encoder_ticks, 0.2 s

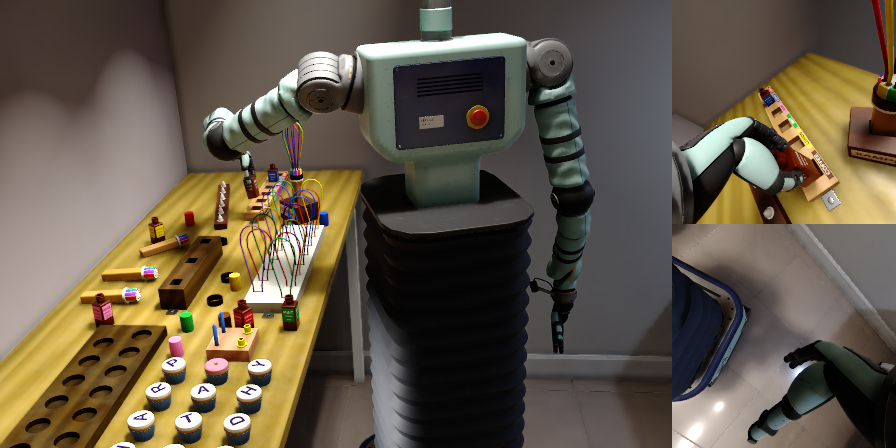R joints -12 13 0 46 34 -52 17, 56 -335 555, -67 24 -70, 64 -27 -72, 81, tips 13 -10 103, 18 89 104, 3 90 105. L joints 35 51 -24 64 95 -73 9, 536 392 933, -20 -17 -97, -96 25 15, 25, tips 12 -20 104, 17 -56 105, 3 -58 105. Torso joints 368. Base. Camera -1483 450 1588, 92 -13 -37, -17 -98 -6
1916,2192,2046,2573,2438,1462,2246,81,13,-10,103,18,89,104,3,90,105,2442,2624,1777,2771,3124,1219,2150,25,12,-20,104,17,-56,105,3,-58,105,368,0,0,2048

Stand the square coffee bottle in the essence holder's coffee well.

1914,2192,2046,2575,2438,1462,2246,81,13,-10,103,18,89,104,3,90,105,2469,2583,1774,2685,3138,1217,2058,10,13,-36,100,18,-45,102,4,-51,103,368,0,0,2048
